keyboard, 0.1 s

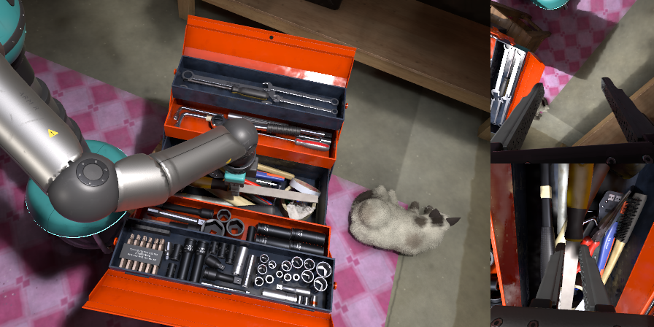R 50 796 365, 5 100 5, 13 -6 99, 19. L -123 455 807, 0 100 0, -35 0 94, 80. Camera 897, 8 88 47, 100 -9 0

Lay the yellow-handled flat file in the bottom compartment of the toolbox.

R> f5 x19
